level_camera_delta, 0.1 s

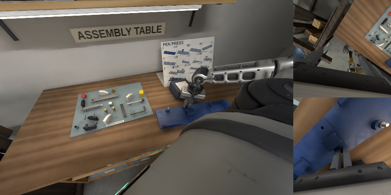R 237 462 353, 1 100 0, -97 1 25, 9. L -530 96 9, 0 100 0, 79 0 62, 110. Base. Head -38 48. Camera 1347, 0 74 67, 100 0 0

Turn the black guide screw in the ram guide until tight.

R499500499500554500491 L500500500 B500500500
